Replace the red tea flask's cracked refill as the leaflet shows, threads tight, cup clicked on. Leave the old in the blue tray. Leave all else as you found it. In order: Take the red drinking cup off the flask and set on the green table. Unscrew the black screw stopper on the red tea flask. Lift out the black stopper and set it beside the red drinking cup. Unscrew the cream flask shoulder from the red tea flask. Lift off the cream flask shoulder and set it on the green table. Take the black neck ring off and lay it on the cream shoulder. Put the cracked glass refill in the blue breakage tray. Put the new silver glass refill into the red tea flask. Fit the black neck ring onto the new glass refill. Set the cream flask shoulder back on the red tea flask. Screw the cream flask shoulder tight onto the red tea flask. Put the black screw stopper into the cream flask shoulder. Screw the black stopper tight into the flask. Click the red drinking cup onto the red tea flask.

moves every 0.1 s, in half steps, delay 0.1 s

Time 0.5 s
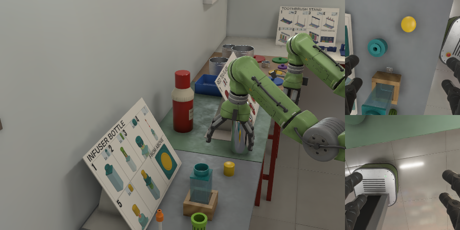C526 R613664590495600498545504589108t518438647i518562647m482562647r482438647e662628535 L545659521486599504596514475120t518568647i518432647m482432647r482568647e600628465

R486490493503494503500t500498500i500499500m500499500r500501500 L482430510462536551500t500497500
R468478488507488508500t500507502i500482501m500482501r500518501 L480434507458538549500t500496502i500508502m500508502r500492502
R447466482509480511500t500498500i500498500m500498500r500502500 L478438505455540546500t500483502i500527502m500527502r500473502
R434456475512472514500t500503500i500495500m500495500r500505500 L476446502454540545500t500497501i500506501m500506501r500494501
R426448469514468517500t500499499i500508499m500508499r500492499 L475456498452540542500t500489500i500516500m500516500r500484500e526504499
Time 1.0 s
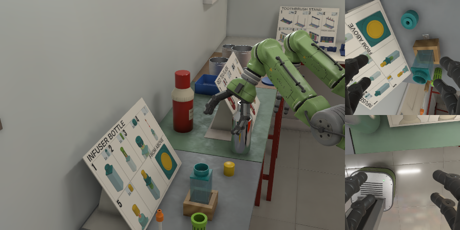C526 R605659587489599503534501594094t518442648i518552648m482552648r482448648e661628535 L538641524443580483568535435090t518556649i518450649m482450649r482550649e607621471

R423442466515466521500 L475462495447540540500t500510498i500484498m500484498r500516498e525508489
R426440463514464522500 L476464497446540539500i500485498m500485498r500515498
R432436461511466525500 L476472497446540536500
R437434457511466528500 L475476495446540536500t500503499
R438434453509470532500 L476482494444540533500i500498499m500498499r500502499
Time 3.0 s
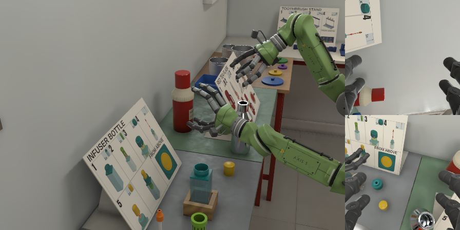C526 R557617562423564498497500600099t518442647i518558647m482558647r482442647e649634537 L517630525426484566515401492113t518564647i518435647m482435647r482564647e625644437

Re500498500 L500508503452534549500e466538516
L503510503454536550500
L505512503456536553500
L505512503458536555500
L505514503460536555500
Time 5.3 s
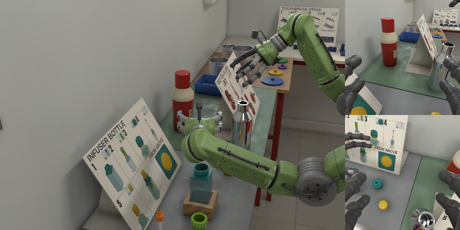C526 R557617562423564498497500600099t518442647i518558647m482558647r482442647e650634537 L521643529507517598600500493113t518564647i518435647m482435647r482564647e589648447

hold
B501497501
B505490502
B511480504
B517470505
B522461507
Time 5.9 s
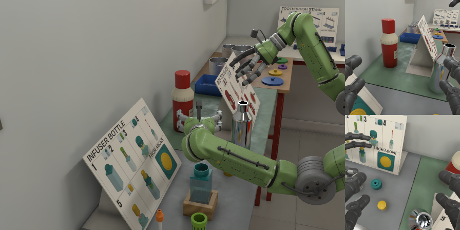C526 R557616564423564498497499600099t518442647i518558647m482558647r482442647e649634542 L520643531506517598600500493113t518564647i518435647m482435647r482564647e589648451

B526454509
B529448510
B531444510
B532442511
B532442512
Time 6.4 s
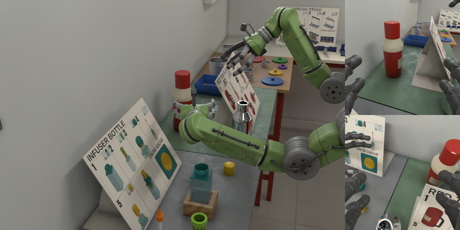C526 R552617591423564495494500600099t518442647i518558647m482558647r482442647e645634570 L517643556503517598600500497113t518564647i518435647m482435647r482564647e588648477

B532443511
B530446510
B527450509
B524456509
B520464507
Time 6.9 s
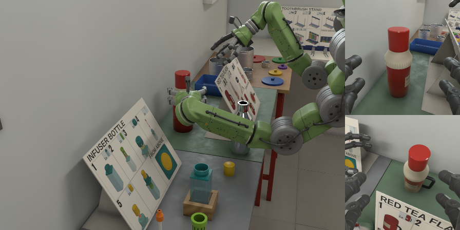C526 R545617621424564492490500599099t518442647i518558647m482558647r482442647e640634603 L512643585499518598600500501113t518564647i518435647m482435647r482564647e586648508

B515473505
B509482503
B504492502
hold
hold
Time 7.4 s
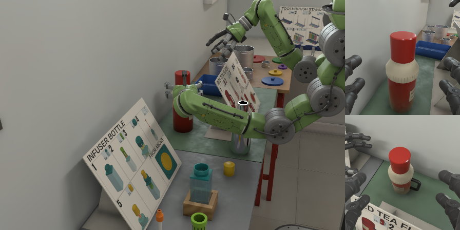C526 R542617634424564491488500599099t518442647i518558647m482558647r482442647e637634617 L509643597498518598600500502113t518564647i518435647m482435647r482564647e585648521

hold
hold
hold
hold
hold
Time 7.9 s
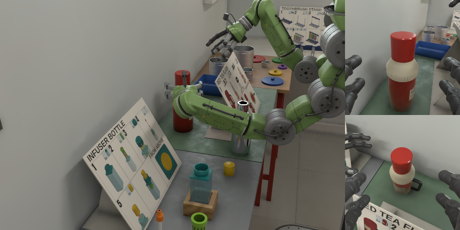C526 R542617633424564491488500599099t518442647i518558647m482558647r482442647e637634617 L509643596498517598600500502113t518564647i518435647m482435647r482564647e585648521

hold
hold
R491504494498500501500 L503510498498500501500
R477514492 L502524499497500502500
R459528490497498502500 L500544503495500503500
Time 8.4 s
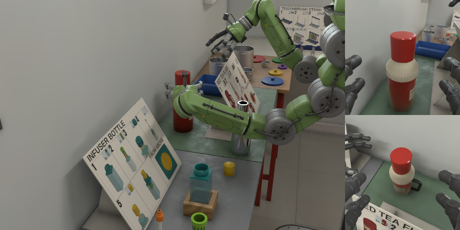C526 R542617632424564491488500599099t518442647i518558647m482558647r482442647e637634617 L509644596498518598600500502113t518564647i518435647m482435647r482564647e585648521

R444542486498498504500 L496558505493502505500
R438552488 L495576511
R441552490501500504500 L498586514500502500500
R458542493502500503500 L503582515503500498500
R475528496502500503500 L508570514505500497500
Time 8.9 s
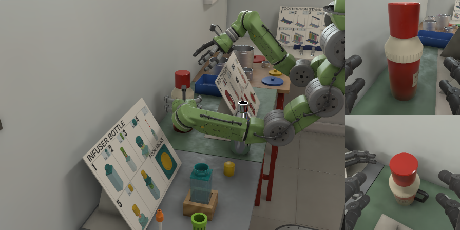C526 R527628630423562489487501599099t518442647i518558647m482558647r482442647e632638616 L508661598499521598600502501113t518564647i518435647m482435647r482564647e585650522

R490512497502500503500 L510550510505498497500
L507530507
L505514504
hold
L502500499500500500500
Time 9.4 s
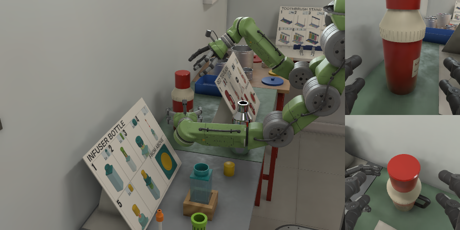C526 R523632629422561490487500599099t518442647i518558647m482558647r482442647e631640616 L509674601499517598600500501113t518564647i518435647m482435647r482564647e585651523

hold
R500500500t500505500i500497500m500497500r500503500 L501498502t500496500i500503500m500503500r500497500
R496504501t500507500i500495500m500495500r500505500 L501500512t500494500i500505500m500505500r500495500
R490510503 L501502526i500505500m500505500r500495500
R478518503500502500500t500502500i500495500m500495500r500505500 L500508549i500505500m500505500r500495500
R470524502i500495500m500495500r500505500 L499510567i500505500m500505500r500495500
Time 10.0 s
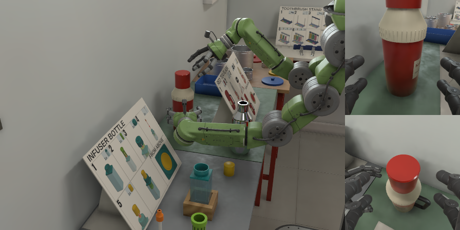C526 R522633629422561490487500599089t518449647i518554647m482554647r482446647e631640616 L509674603499517598600500501104t518559647i518440647m482440647r482560647e584651524

R466526500i500495500m500495500r500505500 L498512577t500499500i500505500m500505500r500495500
R467526499t500502500i500495500m500495500r500505500 L500512576t500498500i500505500m500505500r500495500
R470524496500500500500t500503500i500495500m500495500r500505500 L501510568t500497500i500505500m500505500r500495500
R475522496t500503500i500495500m500495500r500505500 L502506555t500496500i500505500m500505500r500495500
R482516496t500503500i500495500m500495500r500505500 L504504537t500496500i500505500m500505500r500495500
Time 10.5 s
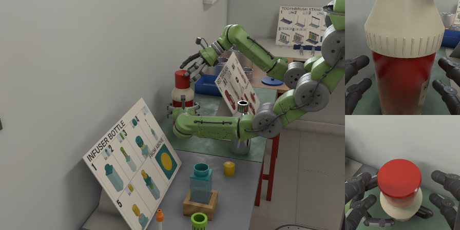C526 R513640630422562490487500599081t518450647i518547647m482547647r482453647e626640616 L509678622499517598600500501094t518557647i518447646m482447646r482553646e579647532

R488508496t500503500i500495500m500495500r500505500 L502502520t500496500i500501500m500505500r500499500
R496504498t500504500i500495500m500495500r500505500 L501500509t500496500m500501500
Rt500504500i500495500m500495500r500505500 L502500503t500493500i500513500m500513500r500486500
Rt500504500i500499500m500499500r500505500 Lt500476499i500538495m500537495r500462495
Rt500504500i500501500m500501500r500505500 Lt500460493i500557484m500557484r500442484
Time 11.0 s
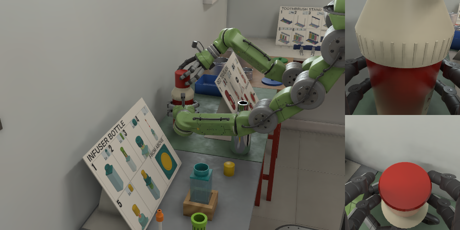C526 R510643629422562490488500599070t518456647i518541647m482541647r482460647e624641616 L509678628499517598600500501088t518553646i518449646m482449646r482552646e577645535

Rt500505500i500501500m500501500r500505500 Lt500456491i500560480m500561480r500438480
Rt500505500r500505500
Rt500505500r500505500
Rt500505500r500501500
Rt500505500r500499500
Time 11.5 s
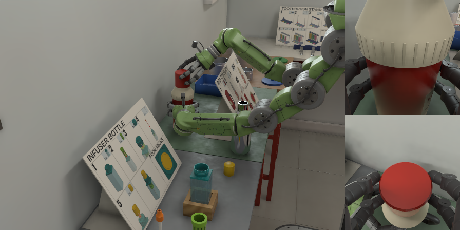C526 R510643629422562490488500599063t518463647i518543647m482542647r482466647e625641616 L509678628499518598600500501084t518551646i518451646m482451646r482550646e577645535

Rt500505500
Rt500506500
Rt500507498i500490499m500490499r500510498
Rt500522493i500467492m500467492r500532490
Rt500535485i500448480m500448480r500548477
Rt500539482i500444475m500443475r500552472
R502494499
R502490499r500551473 L502502499
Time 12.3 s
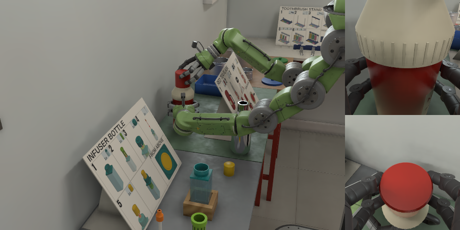C526 R510643629422562490487500599053t519470646i518539646m482540646r482469646e624641616 L509678628499518598600500501084t518551646i518451647m482451646r482550646e577645535

R502480499 L502504499
R502470499 L502506499
R502458499 L503508498
R507466500 L506510498
R503460500
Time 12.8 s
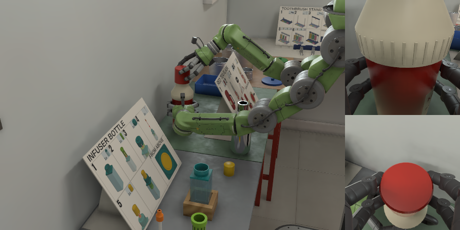C526 R509638629422561490488500599053t519471646i518539646m482540646r482469646e623639617 L508678628498517598600500501084t519551646i518451646m482451646r482550646e577645536

R504450502
R513436511 L503508498
R526432523 L505506497
R545438539499502498500e499482520 L506504498
R561452552499504498500 L506502498
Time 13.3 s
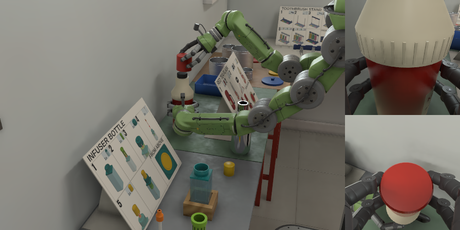C526 R512624631422561490488500599053t519471646i518539646m482540646r482469646e620632619 L508678628498517598600500502084t519551646i518451646m482451646r482550646e576645536

R574466563500508497500
R583476569500510497500 L503500498
R586486569500510497500
R586492569500508497500
R584496570500508497500
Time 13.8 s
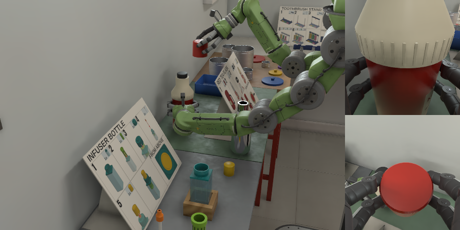C526 R531615648422562496494500600053t519471646i518539646m482540646r482469646e628631624 L508678628499518598600500501084t519551646i518451646m482451646r482550646e577645536

R584500570500510497500e538502515
R585504572500510497500e536504513
R584506570500510497500e535502512
R586508569499510498500e534502510
R586512569499510498500e532504511
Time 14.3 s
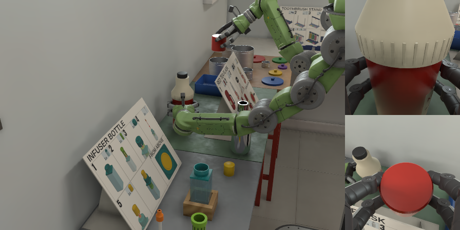C526 R554615667423564502503500600053t519471646i518539646m482540646r482469646e639631627 L508678628499518598600500501084t519551646i518451646m482451646r482550646e577645536

R585516568500510497500
R583520569500510497500
R583522569500510497500 L503500498
R583526566500510497500
R582530564500510497500
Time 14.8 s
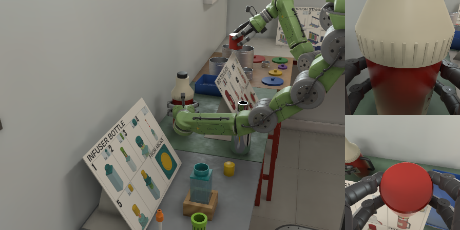C526 R576620686424565509511500599053t519471646i518539646m482540646r482469646e647632629 L508678628499518598600500501084t519551646i518451646m482451646r482550646e577645536

R579534564500510500500
R578540562500510500500e521516512
R576548559502510499500e519520513 Le500504500
R570556554500510497500e517524510 Le498500501
R561566548500512497500
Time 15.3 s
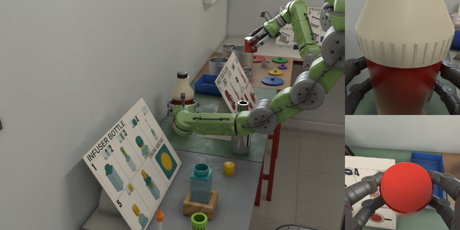C526 R597630703425565515520500598053t519471646i518539646m482540646r482469646e654635632 L508678628499518598600500501084t519551646i518451646m482451646r482550646e577646535

R549580539502512499500
R536590526502510499500
R522598514502510499500
R512604504502510499500
R503606498500510500500
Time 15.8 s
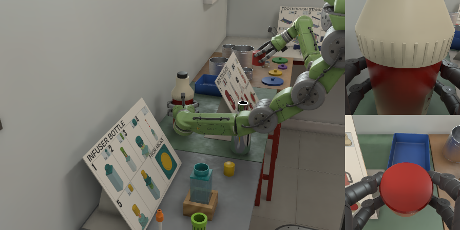C526 R609652713428566522529500596053t519471646i518539646m482540646r482469646e657643629 L508678628499518598600500501084t519551646i518451646m482451646r482550646e577645535

R500608497500508500500
R500606497502506499500
R502602496502504499500
R502590496
R500574497
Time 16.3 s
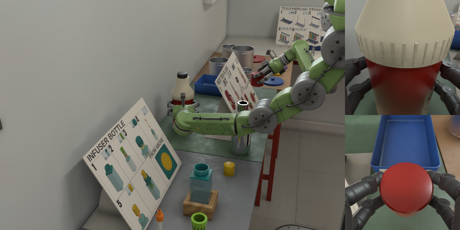C526 R609681713429566526534500594053t519471646i518539646m482540646r482469646e657652621 L508678628499518598600500501084t519551646i518451646m482451646r482550646e577645536

R502552499
R500534497
R500520497
R500510497
hold
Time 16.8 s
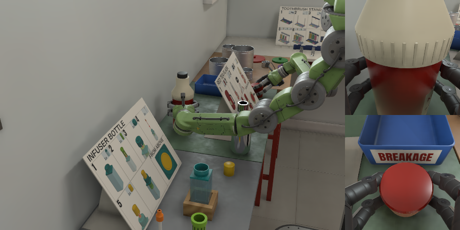C526 R609695713429566526535500594053t519471646i518539646m482540646r482469646e657654619 L508678628499518598600500501084t519551646i518451646m482451646r482550646e577645536

hold
R502498499t500528489i501456485m501455485r501541483
R502496499t500510498i500484498m500484498r500515497
Rt500499500i500500501m500500501r500500501
Rt500499500i500501500m500501500r500499500
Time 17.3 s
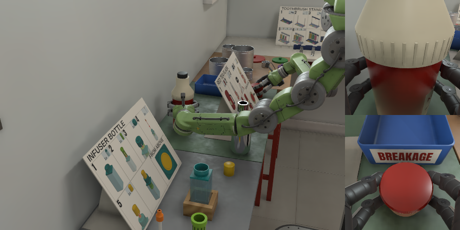C526 R609695713429566526535499594055t519469646i518540646m482541646r482468646e657654619 L508678628499518598600500501084t519551646i518451646m482451646r482550646e577645536

Rt500499500i500501500m500501500r500499500
R500496497t500499500i500501500m500501500r500499500
R505486497t500493500i500504500m500505500r500494500
R511474495t500484500i500511500m500512500r500486500
R521454492t500487500i500509500m500509500r500488500
R530436486i500504500m500503500
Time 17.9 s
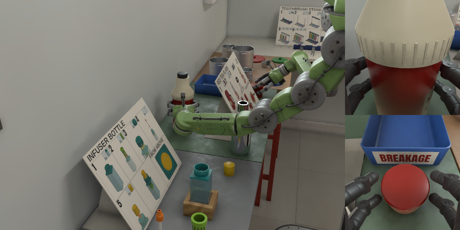C526 R611691712429566526535500594076t519457646i518549647m482550647r482458647e657654619 L508678628499518598600500501084t519551646i518451646m482451646r482550646e577645536

R536418485i500498500m500498500
R536408485i500496500m500496500
R528402485m500496500
R516402484
R488406486e498482514
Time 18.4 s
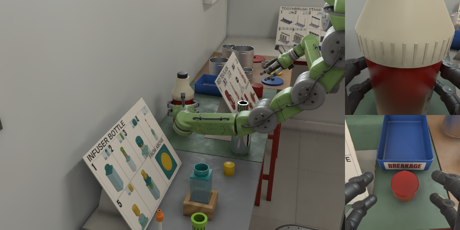C526 R619668709430566527535499594079t519453646i518548647m482548647r482453647e658649618 L508678628499518598600500501084t519551646i518451646m482451646r482550646e577645536

R459410487e493482517
R435418487e489482520
R421424485500500500500e485480520
R414428482500498497500e477482526
R412430479500496493500e471476532
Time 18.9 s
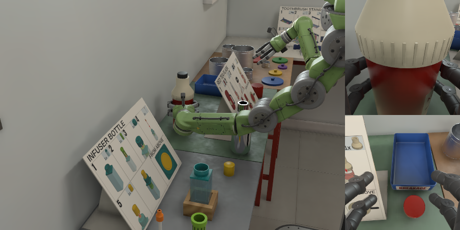C526 R604646706430566527535499594079t519453646i518548647m482547647r482453647e656644622 L508678628499518598600500501084t519551646i518451646m482451646r482550646e577645536

R411432475499496488500e467466536 Le500504500
R410436470501494484500
R410438466500492483500
R409436464501492480500
R410440459499492478500
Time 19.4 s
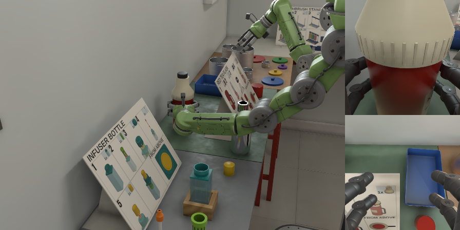C526 R580630698439575523530495595079t519453646i518548647m482547647r482453647e646634631 L509678628499518598600500501084t519551646i518451646m482451646r482550646e577645536

R410442456498492480500
R412446452499490481500
R413448446499490481500
R414452441499490481500
R413454436499490481500e423434498
